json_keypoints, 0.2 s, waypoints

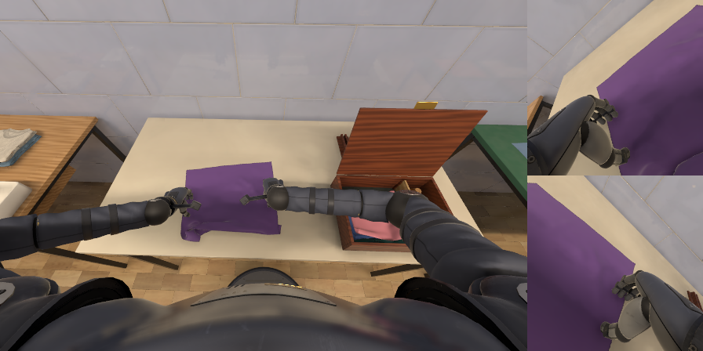R 458 -19 25, -1 0 -100, 99 12 -1, 55, tips 15 12 124, 21 82 126, 4 82 125, -13 83 122, -28 85 109. L 419 297 25, -1 0 -100, -99 -12 1, 59, tips 15 -10 124, 21 -84 125, 4 -84 125, -13 -84 122, -28 -86 109. Base. Head 0 57. Camera 120 0 710, 54 0 -84, 0 -100 0
{"right": {"points": [458.7, -18.5, 144.5, 420.5, -23.2, 24.8, 495.3, -14.0, 24.3], "thumb": [14.9, 11.8, 124.3], "index": [20.7, 81.8, 125.6], "middle": [3.6, 82.4, 125.2], "ring": [-12.9, 82.7, 121.8], "little": [-27.8, 85.2, 109.5]}, "left": {"points": [419.8, 296.8, 144.7, 379.9, 292.0, 25.0, 458.2, 301.4, 24.5], "thumb": [14.9, -9.8, 124.0], "index": [21.3, -83.6, 125.0], "middle": [4.0, -83.7, 125.4], "ring": [-12.9, -84.5, 121.8], "little": [-27.7, -86.0, 109.4]}, "base": [0.0, 0.0, 0.000], "head": [-0.001, 0.999]}

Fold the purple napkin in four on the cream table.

{"right": {"points": [457.7, -18.6, 135.4, 420.3, -23.2, 15.3, 495.8, -13.8, 15.5], "thumb": [15.0, 11.0, 124.4], "index": [20.4, 82.2, 125.6], "middle": [3.6, 82.9, 125.1], "ring": [-13.0, 82.5, 121.8], "little": [-27.8, 85.2, 109.4]}, "left": {"points": [418.7, 296.7, 135.6, 380.1, 292.2, 15.4, 458.4, 301.4, 15.7], "thumb": [15.0, -10.5, 124.0], "index": [21.4, -84.0, 125.0], "middle": [4.0, -83.5, 125.3], "ring": [-12.9, -84.7, 121.8], "little": [-27.8, -86.1, 109.4]}, "head": [0.009, 1.002]}
